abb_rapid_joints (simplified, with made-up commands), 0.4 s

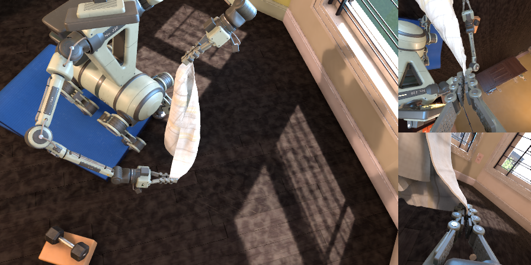R joints 51 64 -93 86 46 26 7, 631 -258 381, 74 62 -26, 68 -69 25, 2. L joints 131 9 -122 46 3 101 -102, 538 -51 912, -41 -62 -67, 65 -71 25, 2. Torso joints 11. Camera 1000 -649 1728, -27 42 -87, 80 60 4
T_ROB_R: MoveAbsJ [51.2,64.0,-93.1,86.1,45.9,25.5,6.6], v10, fine, tool0;
T_ROB_R: g_MoveTo 2.4;
T_ROB_L: MoveAbsJ [130.5,9.4,-121.5,46.4,2.9,100.8,-102.5], v10, fine, tool0;
T_ROB_L: g_MoveTo 2.2;
Set_torso [11.1];

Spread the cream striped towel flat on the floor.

T_ROB_R: MoveAbsJ [54.1,65.8,-91.0,85.8,44.9,16.9,3.5], v150, fine, tool0;
T_ROB_R: g_MoveTo 0.2;
T_ROB_L: MoveAbsJ [133.1,8.0,-124.5,47.0,-6.4,101.5,-116.9], v100, fine, tool0;
T_ROB_L: g_MoveTo 0.3;
